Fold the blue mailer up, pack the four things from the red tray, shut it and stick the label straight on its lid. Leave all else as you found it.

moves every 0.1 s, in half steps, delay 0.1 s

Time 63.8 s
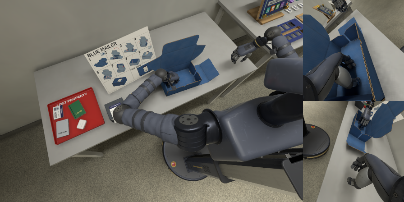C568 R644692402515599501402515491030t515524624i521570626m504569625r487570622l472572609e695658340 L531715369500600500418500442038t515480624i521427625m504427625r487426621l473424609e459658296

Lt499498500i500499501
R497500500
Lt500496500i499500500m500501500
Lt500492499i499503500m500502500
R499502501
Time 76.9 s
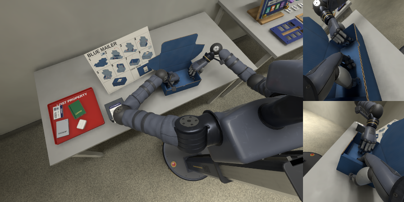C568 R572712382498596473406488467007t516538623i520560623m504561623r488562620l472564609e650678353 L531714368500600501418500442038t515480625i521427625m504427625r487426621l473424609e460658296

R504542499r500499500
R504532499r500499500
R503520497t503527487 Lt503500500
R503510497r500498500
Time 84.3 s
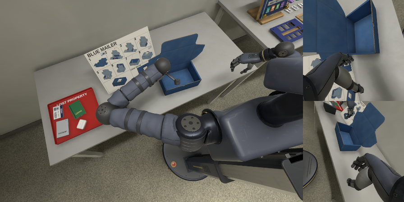C568 R631677370499600495411501545037t515520624i521573625m504573625r488574622l473576609e705661314 L494678353459590489457470415090t515506624i521401625m504401625r487401622l473402606e447633282

R601502473503536497500e488544389 L394490449515464472500
R611502469503540497500e481538382 L385490444518460469500
R615502470503542497500e474530386 L381490445519458468500
R611504471503540497500e468526403 L388490447518460469500
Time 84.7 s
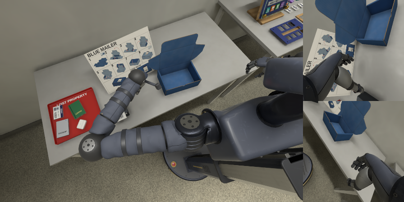C568 R653676364499600498427500569037t515520624i521573625m504573625r488574622l473576609e702669290 L472676342483598492479489403090t515506624i521401625m504401625r487401622l473402606e447617248

R595504475503534497500 L402492455516466473500
R577506479500526497500 L419496464513472479500e530470436
R551504487499518499500 L444496476509480486500e521484461
R524504493 L476498490
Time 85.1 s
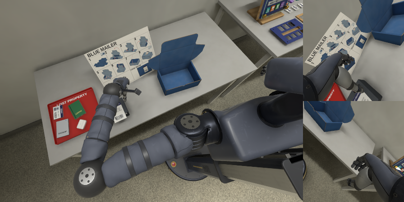C568 R669677359500600500442500582037t515520624i521573625m504573625r488574622l473576609e696673277 L455674335500600501499501400090t515506624i521401625m504401625r487401622l473402606e454609233

hold
hold
hold
B498500503
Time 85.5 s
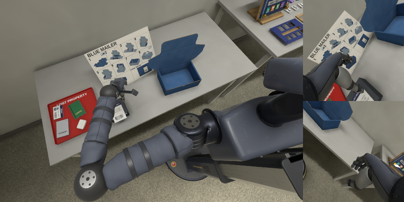C568 R670677359500600500443500582037t515520624i521573625m504573625r488574622l473576609e696673277 L455674334500600500499500400090t515506624i521401625m504401625r487401622l473402606e454608232

B493500512
B486500526
R500498497 L499498496 B478499540
R499498496 L499498493 B472499551
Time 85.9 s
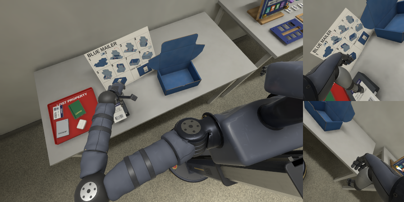C568 R665677360500600499437500578037t515520624i521573625m504573625r488574622l473576609e697673280 L452675320500600500506500400090t515506624i521401625m504401625r487401622l473402606e458608218

L499498493 B466498559
R500500500 B462498567
B459497573
B458497575
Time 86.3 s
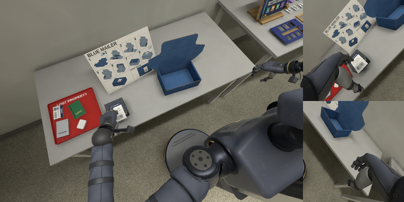C568 R650677359500600500423500564037t515520624i521573625m504573625r488574622l473576609e697673287 L449674277500600500526500403090t515506624i521401625m504401625r487401622l473402606e475608179

L500500497 B457497575
L501500499 B458497573
B461497569
B466498561
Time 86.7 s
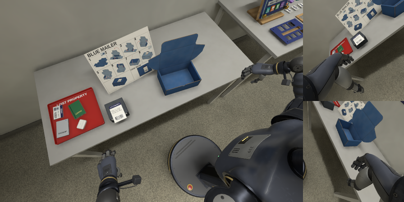C568 R634677354500600500411500546037t515520624i521573625m504573625r488574622l473576609e696673294 L456674230500600500546501411090t515506624i521401625m504401625r487401622l473402606e504608140

B471498550
B478499540
L498500504 B485499528
R501502501 L497500506 B492499514
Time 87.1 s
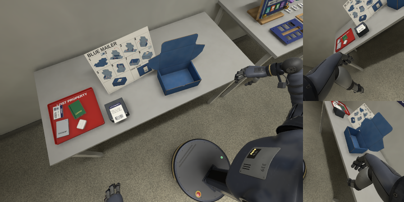C568 R627677349500600500406500535037t515520624i521573625m504573625r488574622l473576609e695673298 L465674205499600501557501418090t515506624i521401625m504401625r487401622l473402606e523608121

L496502507 B501500507
B515500507
R497500503 L497502503 B530500514
B543500521
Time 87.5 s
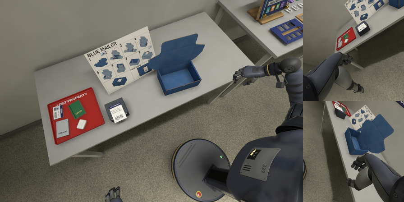C568 R621677353500600500406500533037t515520624i521573625m504573625r488574622l473576609e690673302 L462674206499600501558501419090t515506624i521401625m504401625r487401622l473402606e520608123

R491502505 B553501527
B559502529
B561502528
B559501524
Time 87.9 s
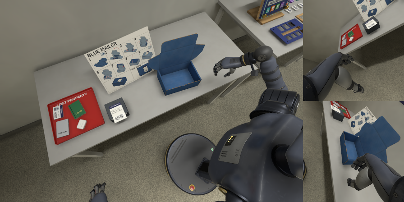C568 R591677369500600500403500526037t515520624i521573625m504573625r488574622l473576609e665673323 L444674210500600500564500423090t515506624i521401625m504401625r487401622l473402606e509608132

B554501522
B545501520
B532501515
B517501507
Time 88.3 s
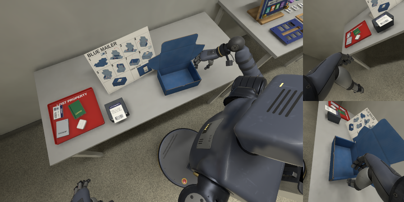C568 R567677380501600499402501520037t515520624i521573625m504573625r488574622l473576609e644673338 L429675213500600500568500427090t515506624i521401625m504401625r487401622l473402606e499608138

B506500499
B504500486
B508500471
R500502503500502500500 L497502506 B514500457
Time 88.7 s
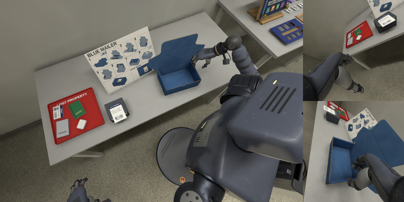C568 R570677380500600500403500523037t515520624i521573625m504573625r488574622l473576609e644673337 L427674218499600501566501425090t515506624i521401625m504401625r487401622l473402606e493608142

L494502508 B518500447
L497500506 B522499438
R503500500 B524499430
L501500501 B526499425
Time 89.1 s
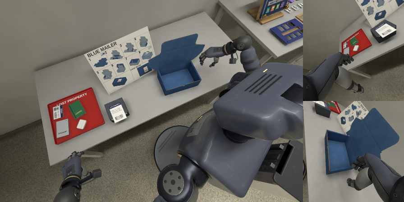C568 R585677384500600500409500541037t515520624i521573625m504573625r488574622l473576609e650673328 L415674250500600500552501415090t515506624i521401625m504401625r487401622l473402606e467608163

L500500503 B526498424
B527498423
B525499427
B523499435
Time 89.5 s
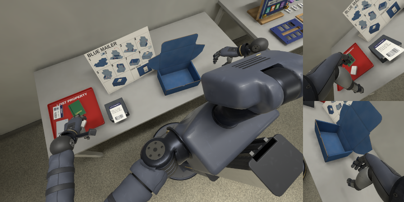C568 R607677385500600500421500562037t515520624i521573625m504573625r488574622l473576609e656673315 L409675297500600500529500404090t515506624i521401625m504401625r487401622l473402606e441609195

B520499442
B517499451
L500500497 B513500464
B508500478
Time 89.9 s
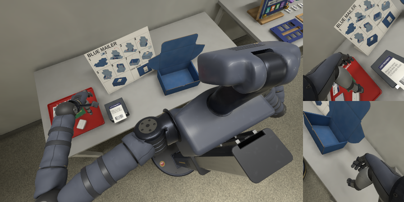C568 R618677383500600500430500571037t515520624i521573625m504573625r488574622l473576609e658673306 L410674320500600500517500401090t515506624i521401625m504401625r487401622l473402606e427608219

R499498499
R499498499 L500498494
hold
L499500499
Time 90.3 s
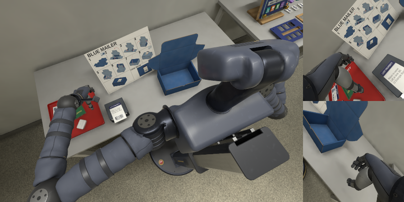C568 R619677382500600500431500572037t515520624i521573625m504573625r488574622l473576609e658673306 L411674322500600500516500401090t515506624i521401625m504401625r487401622l473402606e427608222

hold
hold
hold
L496502498t500501500i500499500m500499500r500499500l499498499
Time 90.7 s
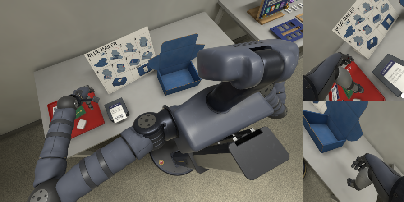C568 R619677383500600500431500572037t515520624i521573625m504573625r488574622l473576609e658673306 L410674322500600500516500401090t515506624i521401625m504401625r487401622l473402606e427608222

L475514499500492500500t500506499i500496500m500493500r500493500l499493496
L450532500500484500500i500495500m500493500r500494500
L425548500500476500500t500504499i500496499r500495500
L407556501500472500500
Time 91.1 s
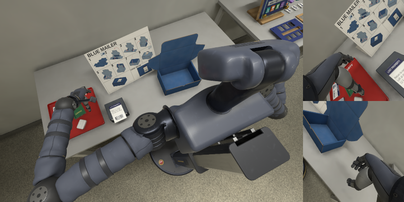C568 R619677383500600500431500572037t515520624i521573625m504573625r488574622l473576609e658673306 L401680322500600500526500403096t515511623i521396625m504394626r487394622l473398604e425610224

L400560499500468500500
L400562499500468500500
L405558499500470500500
L414552499499472501500
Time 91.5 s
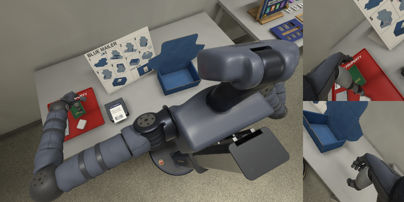C568 R619677383500600500431500572037t515520624i521573625m504573625r488574622l473576609e658673306 L380693322501600500547500412096t515512623i521396625m504394625r487393622l473398603e419616232

L428542500500478503500
L445532500501482501500
L469518499
hold
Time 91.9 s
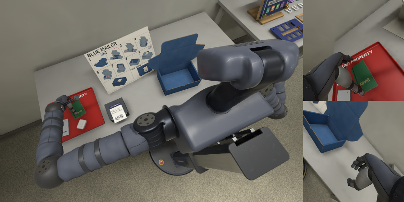C568 R619677383500600500431500572037t515520624i521573625m504573625r488574622l473576609e658673306 L368700322501600500558500419096t515512623i521396625m504394625r487393622l473398603e417620238

L500500500499500501500
hold
hold
hold
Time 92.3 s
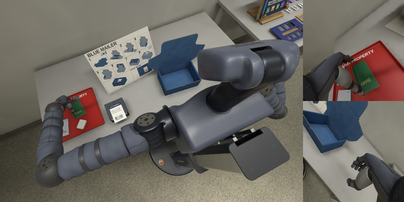C568 R619677383500600500431500572037t515520624i521573625m504573625r488574622l473576609e658673306 L368700322500600500558500419096t515512623i521396625m504394625r487393622l473398603e417620238

Lt500503499i500494498m500498499
Lt499511495i500484492m500491495r500495498l499496498
Lt499518490i500480488m500487492r500489494l498490493
Lt503519487i500482487m500481487r500481486l498486490
Lt500513488i500486488m500487490l498482483
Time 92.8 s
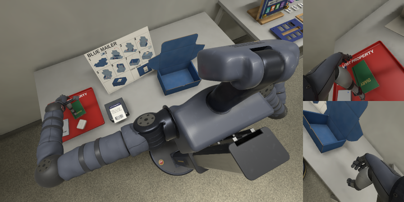C568 R619677383500600500431500572037t515520624i521573625m504573625r488574622l473576609e658673306 L368700322500600500558500419096t515530614i521378616m504380617r487382615l471390598e417620238

Lt502507493i500493491m500490492r501492493
Lt499503496m500495495r500494495
Ll499495494
L500502500t499497503i500504504m500505504r500504504l501505505
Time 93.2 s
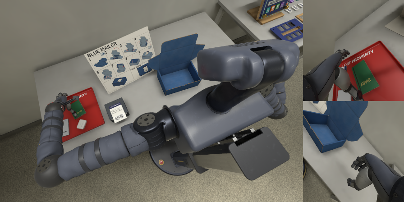C568 R619677383500600500431500572037t515520624i521573625m504573625r488574622l473576609e658673306 L368700322500600500558500419096t516536607i521371607m504370609r488371606l471378588e417620238

L500510500t500489509i500512510m500512510r500511509
L500520497t500488509
L500530497t500495505i500502501m500500499r500504503
L500536497t500491505i500504501m500501499r500502501l499500500
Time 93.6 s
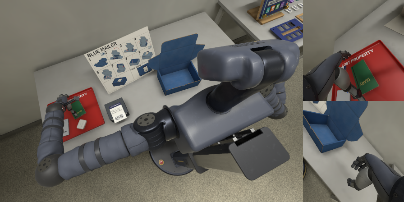C568 R619677383500600500431500572037t515520624i521573625m504573625r488574622l473576609e658673306 L368703322500600500558500419096t515526615i521381616m504381617r488381614l472386595e416621239

L501540499t500502498i500502501m500502502
L501540499t500502498l500499499
L500534500t500501499i500500501
L499528499t500492503i500503501m500502500
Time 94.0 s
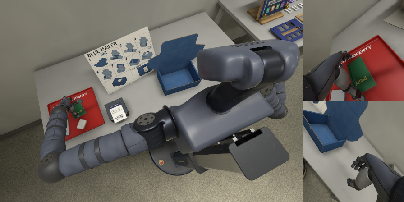C568 R619677383500600500431500572037t515520624i521573625m504573625r488574622l473576609e658673306 L368712321500600500558500418096t515526615i521383617m504381618r488382614l472387596e416624241

L500520500t500499501i500500501m500501500
L501522499t500492504i500502501m500502501
Lt501483507i500507503m500505502
L496522498t502499501i500499500m500499500
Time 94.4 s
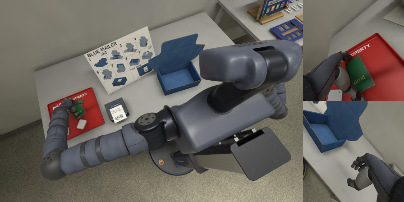C568 R620677382500600500431500572037t515520624i521573625m504573625r488574622l473576609e658673306 L369713322501600498558498419096t513525616i521385618m504384619r488382614l473387596e415625242

hold
Lt503498501
L499520496
L503512492t503497501
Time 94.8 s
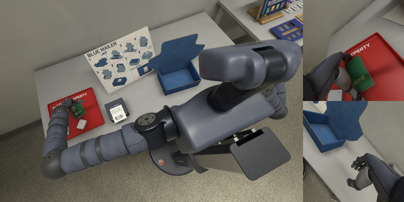C568 R620677382500600500431500572037t515520624i521573625m504573625r488574622l473576609e658673306 L369713322502600497558497419096t514525616i521383618m504382618r488382614l473386595e415625243

L503508489
L494508500t503497501
L488512511
L491516508
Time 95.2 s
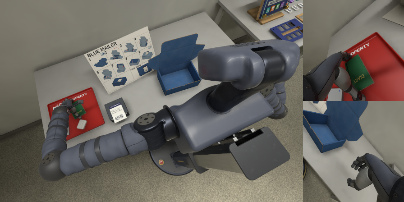C568 R619677382500600500431500572037t515520624i521573625m504573625r488574622l473576609e658673306 L369713321501600498558497419096t517525616i521383618m504382618r488382614l472386595e415625243

L496520496
L502510493t498500500
hold
Lt498502499
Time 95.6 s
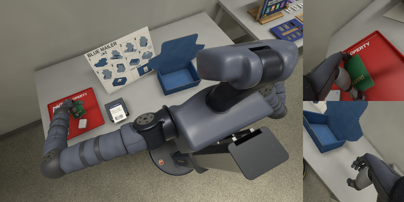C568 R619677382500600500431500572037t515520624i521573625m504573625r488574622l473576609e658673306 L368716321500600499558499419096t516522617i521383618m504382618r488382614l472386595e415626242

hold
L499502501
hold
hold
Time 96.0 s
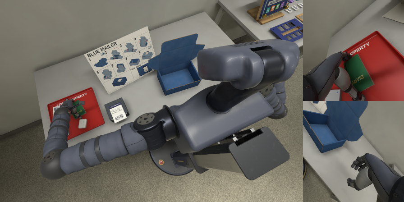C568 R619677383500600500431500572037t515520624i521573625m504573625r488574622l473576609e658673306 L368716321500600500558500419096t515524616i521383618m504382618r488382614l472386595e415626242

L499500501
hold
hold
hold
